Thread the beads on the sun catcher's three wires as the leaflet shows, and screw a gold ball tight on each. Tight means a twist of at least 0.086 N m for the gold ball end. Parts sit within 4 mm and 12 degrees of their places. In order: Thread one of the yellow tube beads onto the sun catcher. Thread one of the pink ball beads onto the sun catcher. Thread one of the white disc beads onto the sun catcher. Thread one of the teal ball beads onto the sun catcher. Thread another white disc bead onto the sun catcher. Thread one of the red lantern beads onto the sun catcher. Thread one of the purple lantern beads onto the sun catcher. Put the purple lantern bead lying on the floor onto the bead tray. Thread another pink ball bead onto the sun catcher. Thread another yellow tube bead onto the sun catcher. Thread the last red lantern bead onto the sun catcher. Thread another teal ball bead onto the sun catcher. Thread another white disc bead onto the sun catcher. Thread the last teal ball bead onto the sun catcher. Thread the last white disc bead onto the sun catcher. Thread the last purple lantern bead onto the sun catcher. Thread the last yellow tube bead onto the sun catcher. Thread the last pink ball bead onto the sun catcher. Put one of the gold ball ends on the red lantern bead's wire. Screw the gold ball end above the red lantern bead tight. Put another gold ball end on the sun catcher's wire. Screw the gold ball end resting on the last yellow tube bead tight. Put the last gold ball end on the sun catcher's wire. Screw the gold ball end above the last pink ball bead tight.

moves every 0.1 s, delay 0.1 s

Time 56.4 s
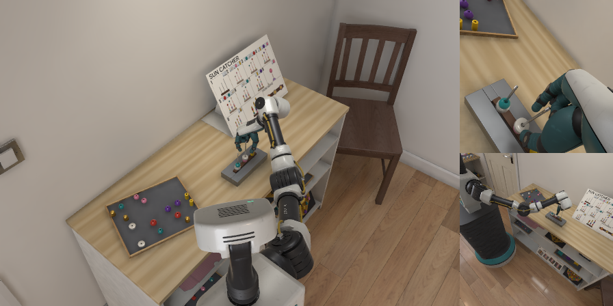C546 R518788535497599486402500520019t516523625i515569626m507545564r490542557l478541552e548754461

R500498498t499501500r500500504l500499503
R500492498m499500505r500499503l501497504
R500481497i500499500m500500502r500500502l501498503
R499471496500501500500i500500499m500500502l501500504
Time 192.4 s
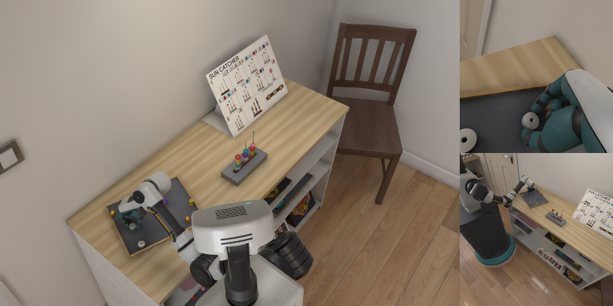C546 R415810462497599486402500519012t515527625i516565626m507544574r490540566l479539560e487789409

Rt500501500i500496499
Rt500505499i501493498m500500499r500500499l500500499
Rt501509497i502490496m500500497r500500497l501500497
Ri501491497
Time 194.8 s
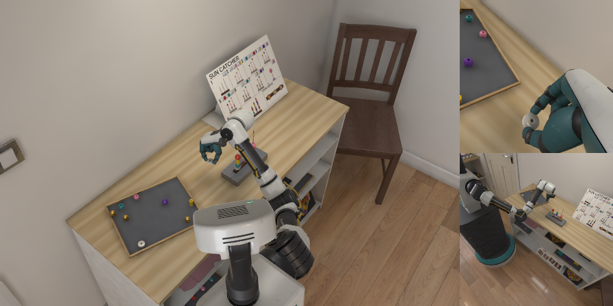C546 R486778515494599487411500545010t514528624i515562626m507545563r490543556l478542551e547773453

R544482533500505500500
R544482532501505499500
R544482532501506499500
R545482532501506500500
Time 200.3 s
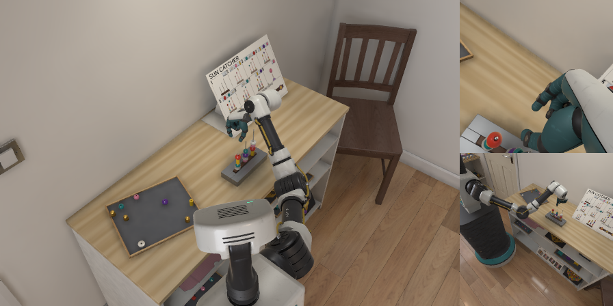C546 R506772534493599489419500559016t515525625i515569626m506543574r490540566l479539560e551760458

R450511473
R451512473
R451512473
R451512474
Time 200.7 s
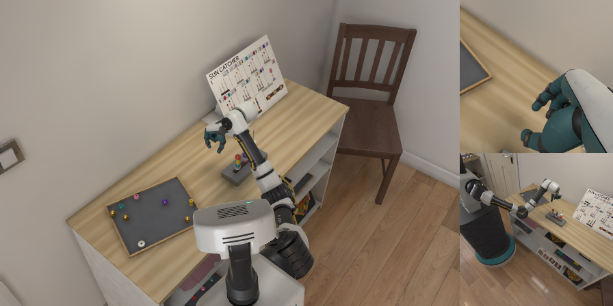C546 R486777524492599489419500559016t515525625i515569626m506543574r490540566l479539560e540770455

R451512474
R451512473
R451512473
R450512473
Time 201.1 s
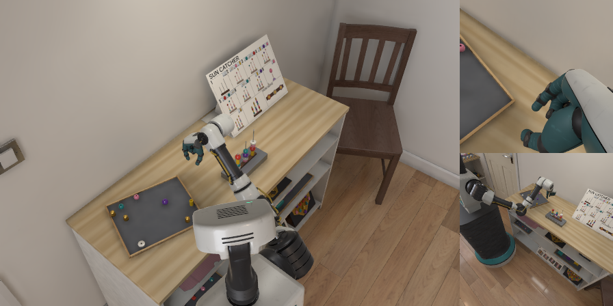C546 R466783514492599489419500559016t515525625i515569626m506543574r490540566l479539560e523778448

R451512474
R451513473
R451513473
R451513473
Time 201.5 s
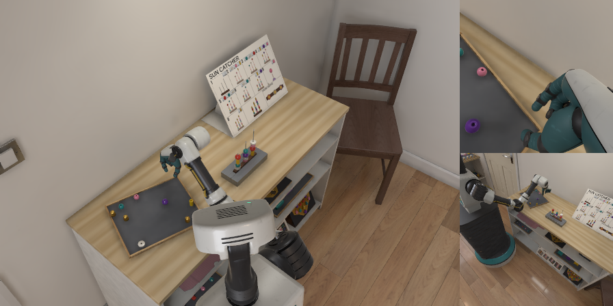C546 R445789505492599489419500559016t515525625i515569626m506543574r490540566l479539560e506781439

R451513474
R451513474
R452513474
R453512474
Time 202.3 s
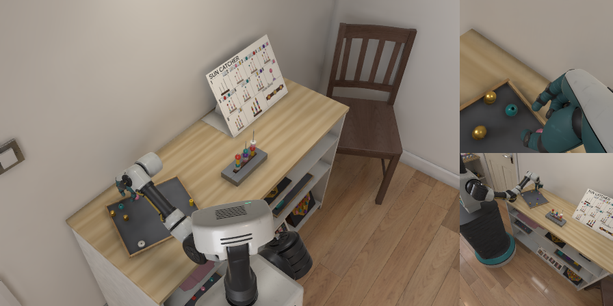C546 R408800486493599488419501559016t515525625i515569626m506543574r490540566l479539560e481776421

hold
hold
hold
hold
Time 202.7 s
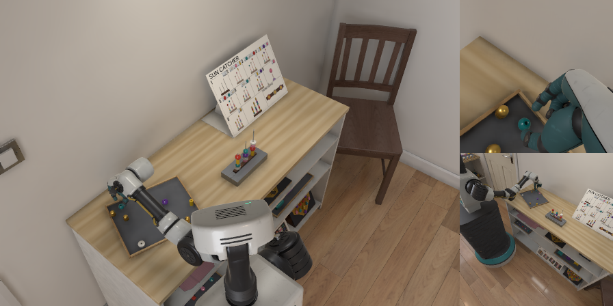C546 R402802483492599489419500559016t515525625i515569626m506543574r490540566l479539560e478774419

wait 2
R500498500
hold
R500498500
hold
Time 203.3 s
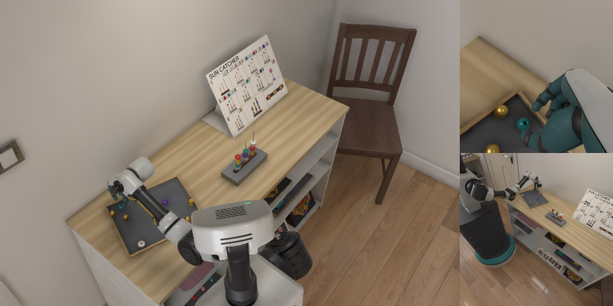C546 R402802484492599489419500559016t515525625i515569626m506543574r490540566l479539560e478774419

hold
R500505498
R500511498
R500517498
R500515498t500505500i500493500
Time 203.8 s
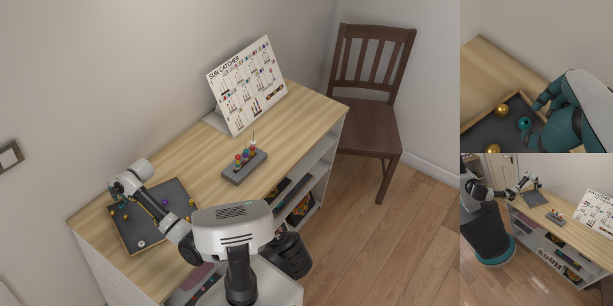C546 R402804484492599489419500559016t515525625i515569626m506543574r490540566l479539560e478775419

R500510498
R500504499t500505500i500493500
R500500499t500505500i501492500
Rt499500500i501492500
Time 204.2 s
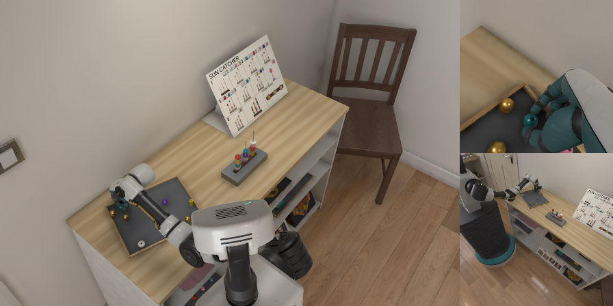C546 R402809484492599489419500559009t515529625i516563626m506543574r490540566l479539560e479776418

Rt500504499i501494498l500500499
Rt501509497i501491496m500500497r500500497l500500497
Rt501512496l501500497
Rt501513497i501491497m500500497r500500497
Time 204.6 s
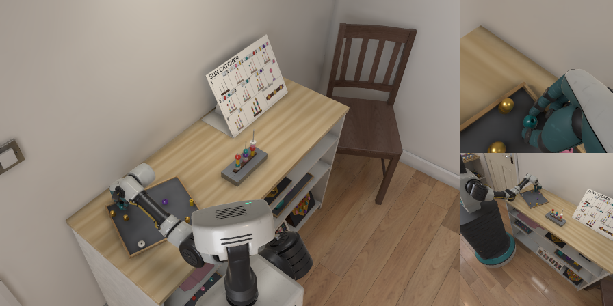C546 R402809484492599489419500559008t515528625i516559626m506543574r490540566l478539559e479776418

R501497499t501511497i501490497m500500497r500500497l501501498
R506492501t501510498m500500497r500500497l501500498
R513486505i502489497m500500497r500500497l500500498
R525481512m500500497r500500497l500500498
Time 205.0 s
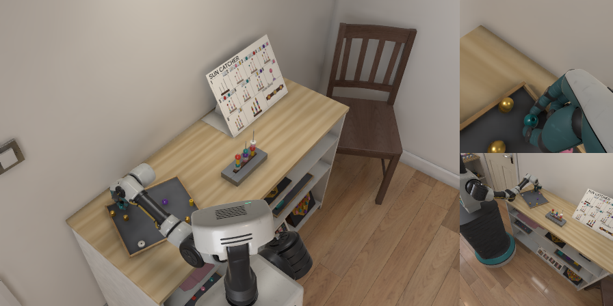C546 R403809484492599489419500559007t515530624i515560626m506544570r490540562l479540556e479776418

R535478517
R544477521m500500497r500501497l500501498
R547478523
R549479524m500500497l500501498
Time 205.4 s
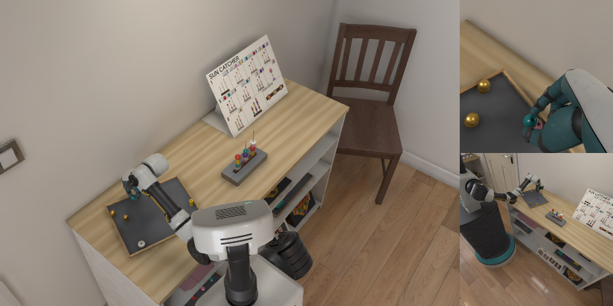C546 R416801490492599489419500559003t515533624i516556625m506544567r490540559l479540553e486780423

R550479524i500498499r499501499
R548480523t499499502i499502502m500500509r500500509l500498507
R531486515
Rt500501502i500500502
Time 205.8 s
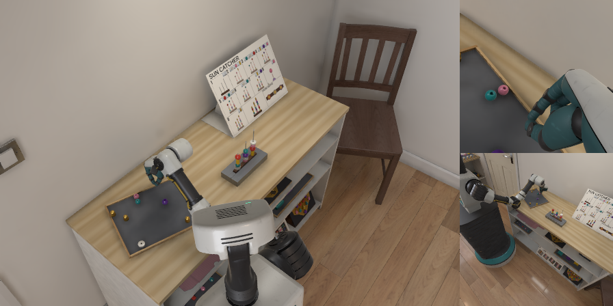C546 R433794499492599489419500559000t516538623i517551623m506544564r490541557l478541552e498782433

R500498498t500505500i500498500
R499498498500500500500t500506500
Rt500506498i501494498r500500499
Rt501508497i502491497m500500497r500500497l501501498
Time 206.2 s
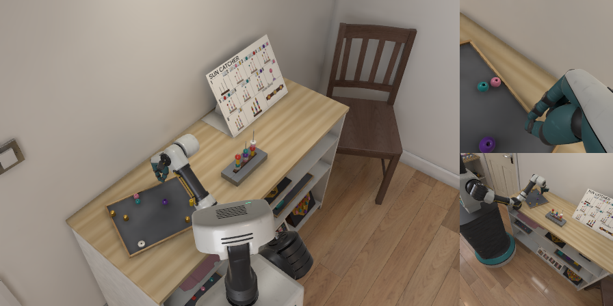C546 R439792501492599489419500559000t515540625i516552626m506544574r490540566l478539559e501782435

R499499498500499500500t500504498i501495498r500500498l501500498
R493501495500496500500t500498499i499502500m500500498
R486504491500492500500t500490500i498512501m500500502r500500501l500500501
R479507486500488500500t500485500i498518500m500500503r499500502l500500502
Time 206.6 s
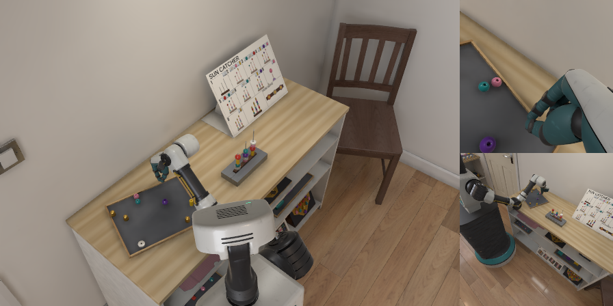C546 R438793501492599488418500557000t515540624i517552625m506544571r491540564l479539557e500782435

R474509484500486500500i499514500
R471510482500484500500r500500501
R470511482500483501500
R473510483501484501500
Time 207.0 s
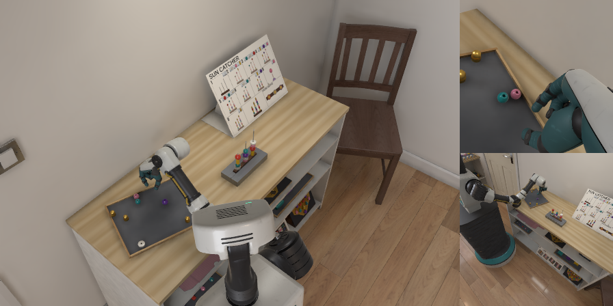C546 R430796497494599487410501544014t515526624i515567626m506544574r490540566l479539559e495779433

R477509485501487500500
R481506488500490500500
R486504491500492501500
R493501494
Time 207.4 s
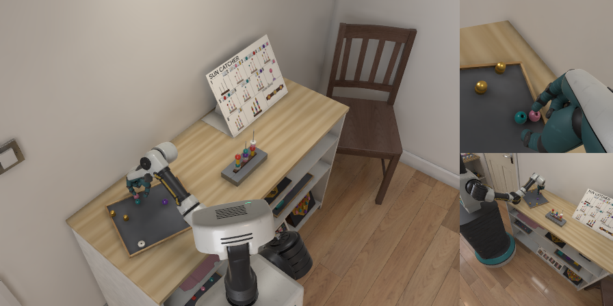C546 R419801490497599486403500523016t515525624i515568626m506544574r490540566l479539559e489775432

hold
R500498498500500500500
hold
R500498499
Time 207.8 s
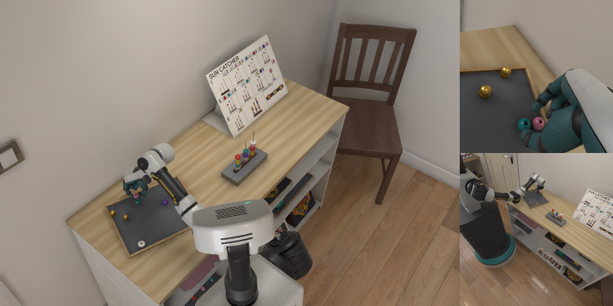C546 R417802489497599486402499519016t515525624i515568626m506544574r490540566l479539559e488774432

hold
R500502499
R500508500
R500514500
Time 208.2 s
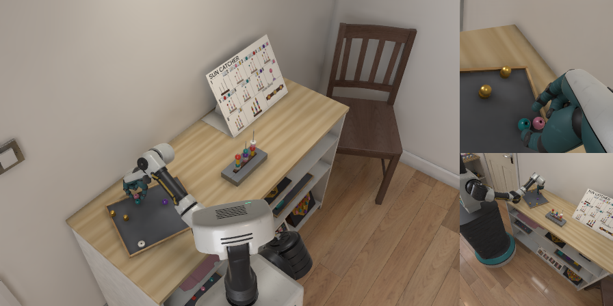C546 R417803489497599486402500519016t515525624i515568626m506544574r490540566l479539559e488774432

R500516499t500503500i500497500
R500513498t500505500i500494500
R501506498t500505500
Rt500505500i500494500
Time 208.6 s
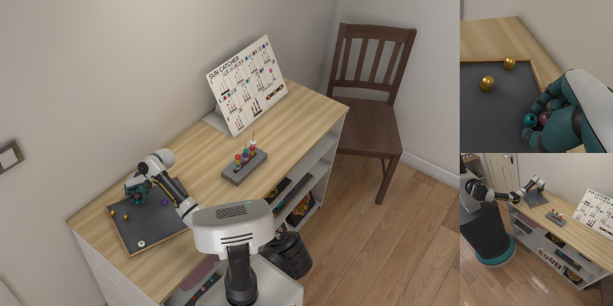C546 R417809489497599486402500519011t515528624i515564626m506544574r490540566l479539559e489775431

Rt500504500i501494500
Rt500500499i500498499
Rt500504499i501494498m500500499r500500499
R500499499t501509498i501491497m500500497r500500497l500500497
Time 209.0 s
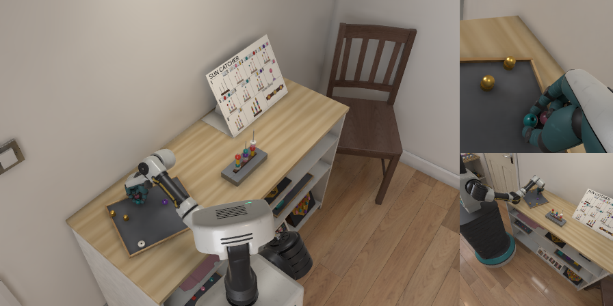C546 R417809489497599486402500519009t515529624i516561626m506544574r490540566l479539559e489775431

R501496499t501509498i501492498l501500497
R506490500t501510498i501492498m500500497r500500497
R515483502500502500500m500500497r500500497l501501497
R528478506500503500500m500500497
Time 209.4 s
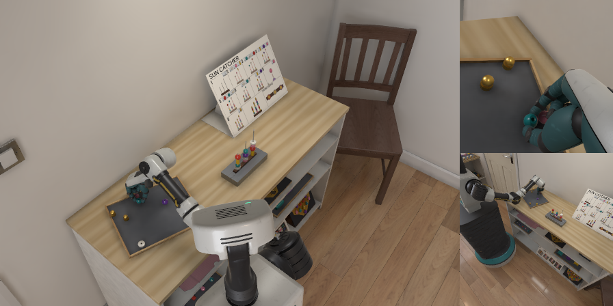C546 R418807490497599486402500519007t515530624i515560626m507544571r490540563l479539556e489776431

R540476508500504500500m500500497r500500497
R548476510500505500500m500500497r500500497l500500498
R552478511500505499500
R553479512500505499500m500500497r499501497l500500498
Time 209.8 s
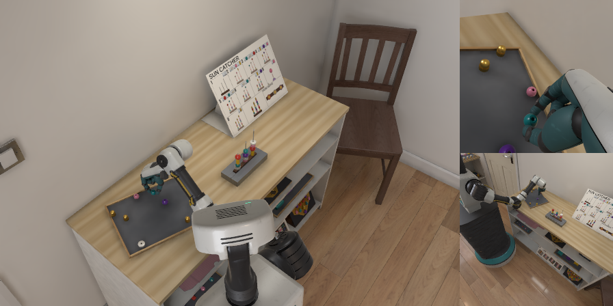C546 R432800493496599487403499525007t515531624i515561626m507544568r491540560l479540554e499781434

R555479513500505500500
R554480514499506500500
R553480515499506500500m500500497r500501499l500501499
R553480517500506499500
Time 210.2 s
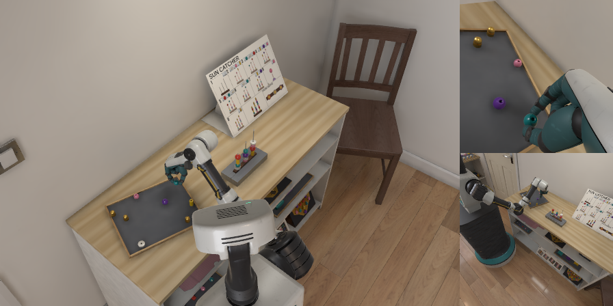C546 R456791499495599487406499533007t515531624i515561626m507544565r490541557l479540552e517784441

R552480519500505499500
R551479522500505500500r500502499l500501499
R550480524499506500500
R549479527500506500500
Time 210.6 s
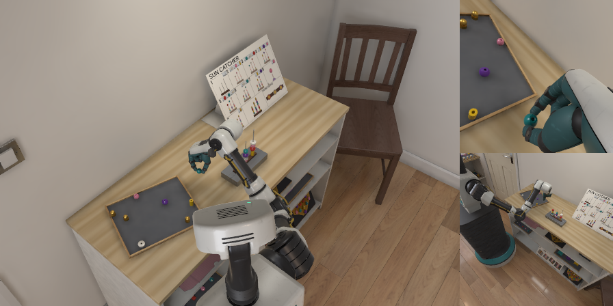C546 R477784507494599488408500540007t515531624i515561626m507544562r490543556l478541551e539779449

R547480528500506500500
R546480531500505500500
R544480532500505500500
R542480534500506500500
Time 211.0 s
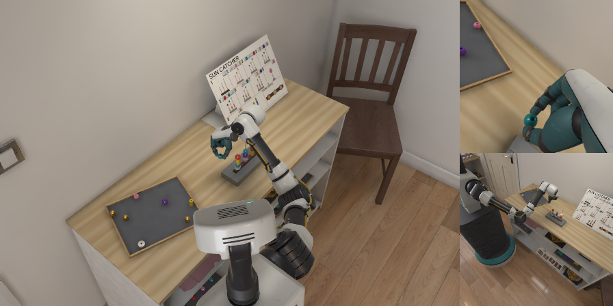C546 R496776519494599488412500547007t515531624i515561626m507544562r490543556l478542550e556768454

R542480534500506500500
R542480535500506500500
R541481534501505499500
R535484530501505499500
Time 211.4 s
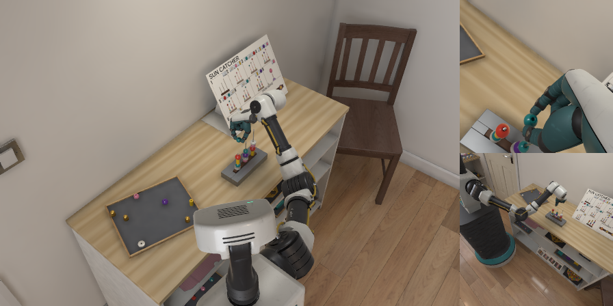C546 R511770531492599488415500553007t515531624i515561626m507544562r490543556l478542550e558757458

R530486525501504499500
R523490518501503499500
R516494511501502499500
R508496505
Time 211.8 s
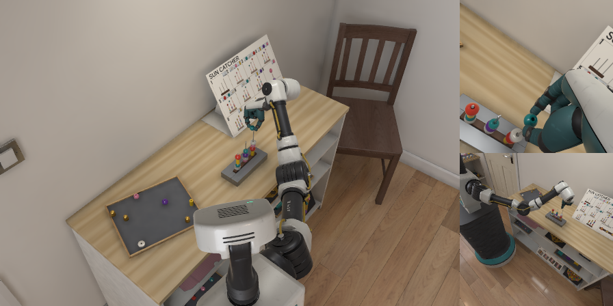C546 R525765543492599489419500558007t515531624i515561626m507544562r490543556l478542550e552748462

hold
hold
hold
hold
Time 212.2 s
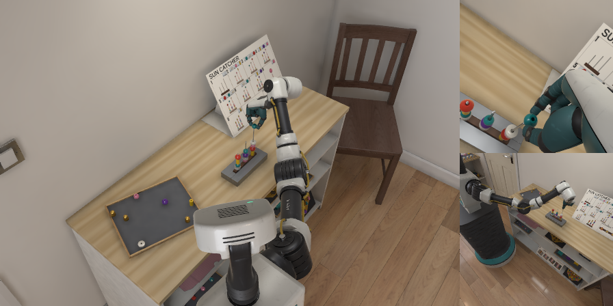C546 R526764544492599489419500559007t515531624i515561626m507544562r490543556l478542550e550745463

hold
R500498496
hold
R500498496
hold
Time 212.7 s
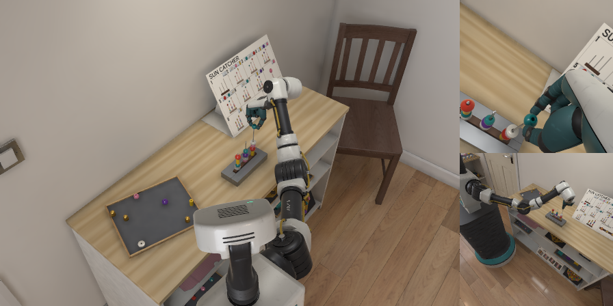C546 R526764544493599489419500559007t515531624i515561626m507544562r490543556l478542550e551746463

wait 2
R500499498
R499501499
R499503499
R499504498
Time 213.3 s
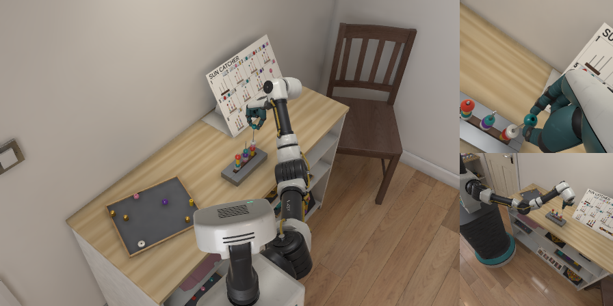C546 R526765544492599489419500559007t515531624i515561626m507544562r490543556l478542550e550746463

R500504497
R500503497
R501501498
hold
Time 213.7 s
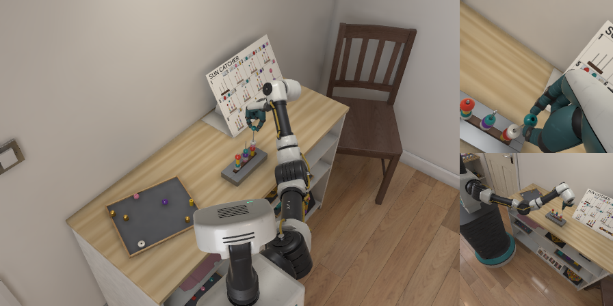C546 R526767544492599489419500559007t515531624i515561626m507544562r490543556l478542550e551747463

R500498498
hold
hold
R500506497
R500515497
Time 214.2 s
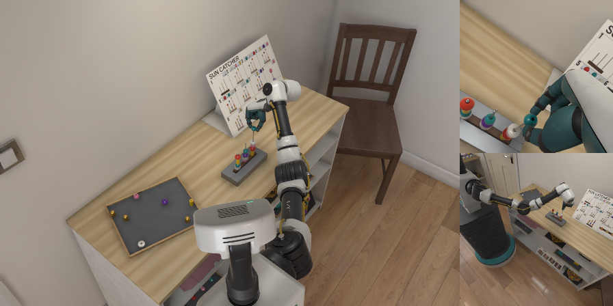C546 R526767544492599489419500559007t515531624i515561626m507544562r490543556l478542550e551747463

R501523497
R501525497
R500524497
R500519497t500506498i501493498
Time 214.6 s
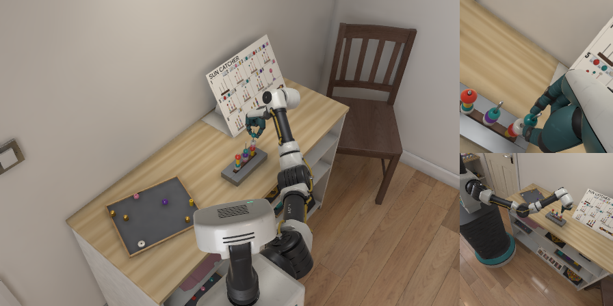C546 R526777544493599489419500559007t515531624i515561626m507544562r490543556l478542550e554752461

R500510498t500502499i500498499
R500504498t500499500i500501500
Rt500497500i499503500
Rt500495500i499505500
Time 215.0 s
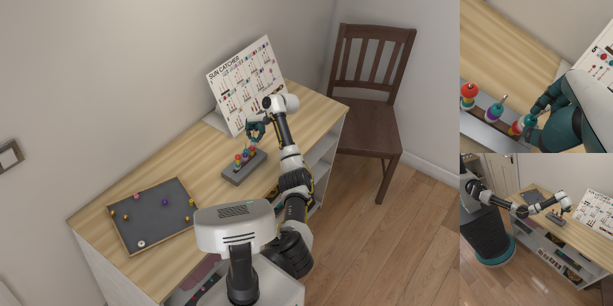C546 R526782544492599489419500559009t515529624i515562626m507544562r490543556l478542550e555754460

Rt500494500i500507500m500499505r500498504l500499503
Rt500498500i500505500m500499504
Ri500502500m500499508r500498507l501498506
R500495497m500500504r500500504l500499503
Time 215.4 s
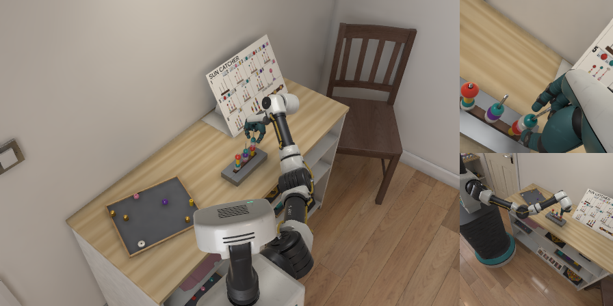C546 R526782544492599489419500559017t515525624i515569626m507543566r490541559l478541553e555754460

R501487497500500501500r500500502e497488500
R501479497m499500502r500500502l500500502e496478500
R501476497m499499503e494472499
R499484497e492478500
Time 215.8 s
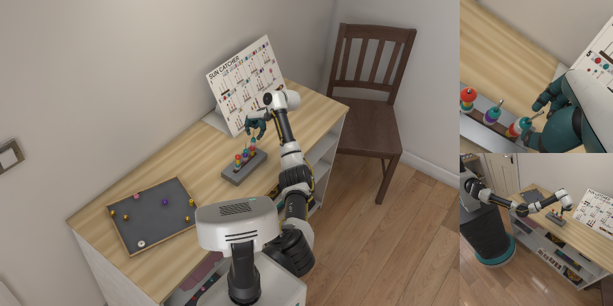C546 R526778544491599489419500559016t515525624i515568626m507543570r490541562l478540556e555750460

R499494498500500499500m500500502r500500502l500500502e493488500
hold
Rm500501501
Rm500501501r500499501l501500501
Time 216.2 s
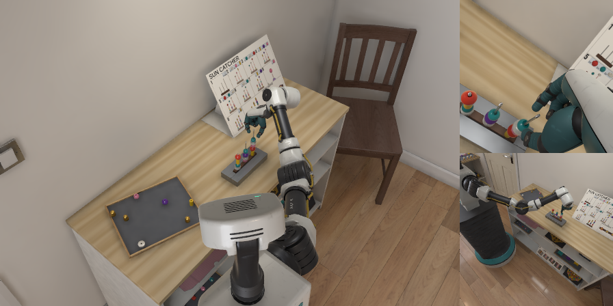C546 R526775544492599489419500559015t515525624i515568626m506542573r490541565l478540559e553745459

Rm500501501
Rm500501501
R500492497
R500481497
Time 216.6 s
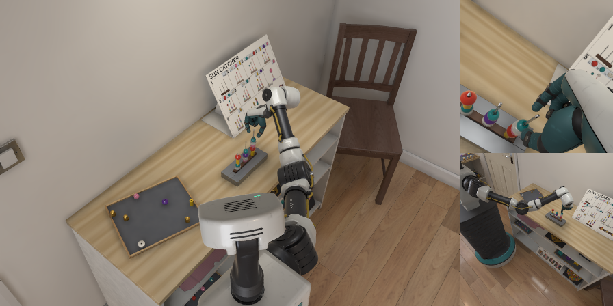C546 R526774544492599489419500559016t515525624i515568626m506543574r490540566l479540560e553745459

R493479490500498500500t500498500i500502500
R480488476500494500500
R468502463500490500500t500498500
R462508457500488500500
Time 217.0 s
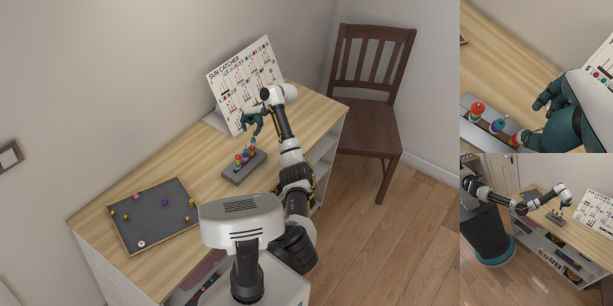C546 R521770539493599489416500554018t515524624i515570626m506544574r490540566l479540560e554746459

R459510456500488501500
R459511456499487501500
R459512456499487501500
R459512457499488500500
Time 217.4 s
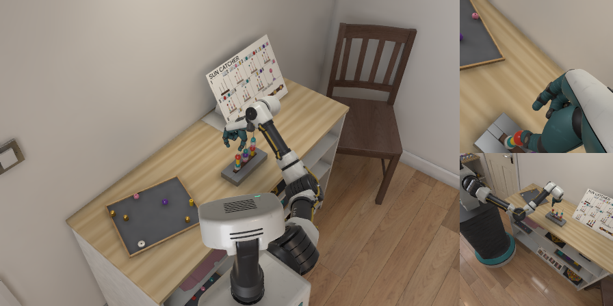C546 R505774522495599488408500539019t515523624i515570626m506544574r490540566l479540560e560756454

R459512457500488500500
R460512457500488501500
R460512456499487501500
R460512456499487500500
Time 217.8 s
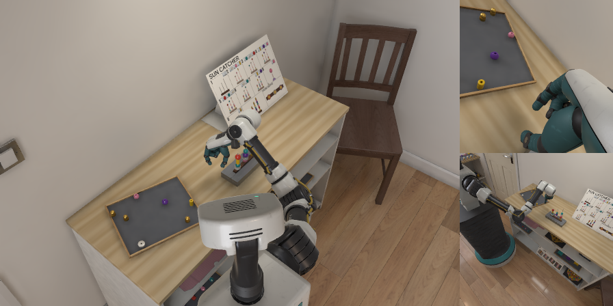C546 R488780506497599487403500523019t515523624i515570626m506544574r490540566l479540560e555765450

R460512457500488500500
R460513458500488500500
R460513457500488500500
R460512457500487500500
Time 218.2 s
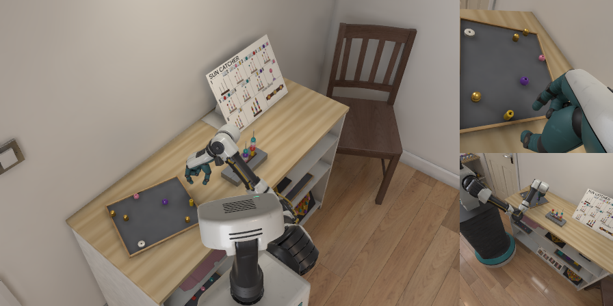C546 R472786489499599486400500506019t515523624i515570626m506544574r490540566l479540560e542776444

R460512457500488500500
R460513457500488500500
R460512458500488500500
R460512458500487500500
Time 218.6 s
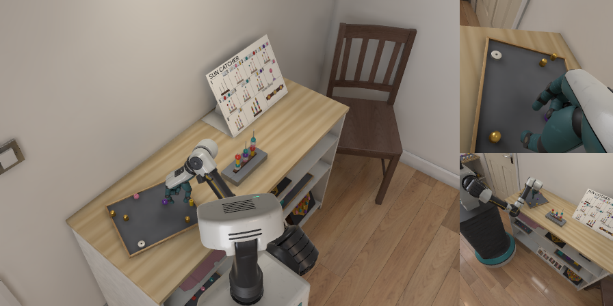C546 R457791475501599486400500492019t515523624i515570626m506544574r490540566l479540560e523784433

R460512458500488500500
R460513457500488500500
R463512459500488500500
R465511462500489500500
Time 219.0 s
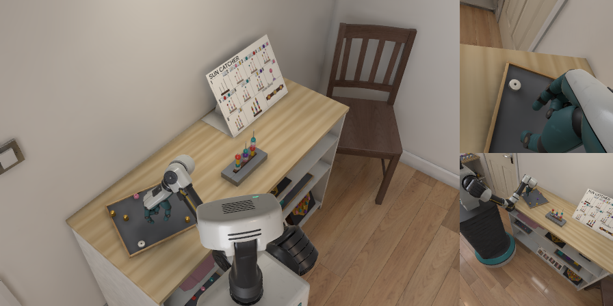C546 R439797456504599486404500472019t515523624i515570626m506544574r490540566l479540560e503786418

R470509468500491500500
R475508473500492501500
R484504482501495501500
R493501490
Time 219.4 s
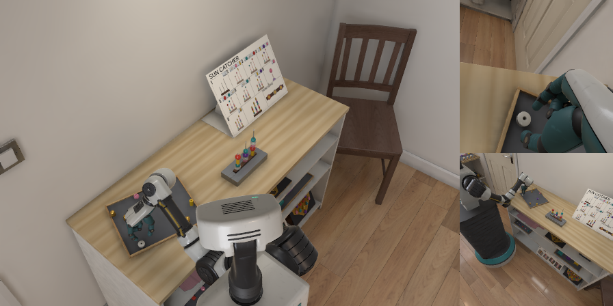C546 R427802445505599487408500460019t515523624i515570626m506544574r490540566l479540560e492784407

R498499496
R500499499500500500500
hold
R500499499
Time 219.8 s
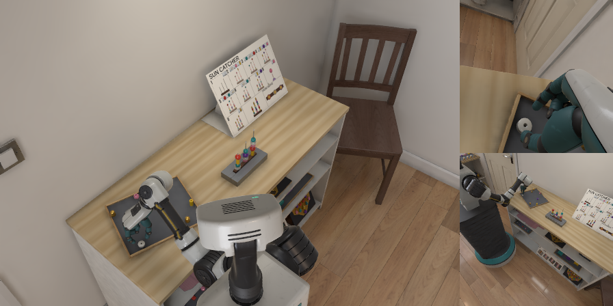C546 R426802443505599487408500460019t515523624i515570626m506544574r490540566l479540560e490783405

R500505500
R499512501
R500517501
R500516500t500506500i500494500
